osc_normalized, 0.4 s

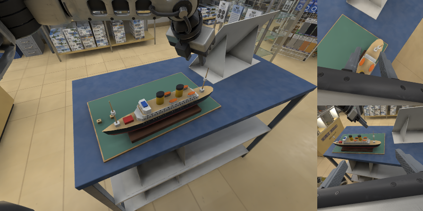R 339 -323 331, 55 74 -40, 82 -57 8, 110. L 548 -1 227, 52 -26 -82, -45 -89 0, 41. Base. Head 13 46. Camera 118 18 446, 68 16 -72, 22 -97 0

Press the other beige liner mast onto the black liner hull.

[0.000, 0.000, 0.000, 0.000, 0.000, 0.000, -1.00, -0.233, 0.511, 0.029, -0.004, -0.001, 0.058, 0.26, 0.000, 0.000, 0.000, 0.000, 0.000]
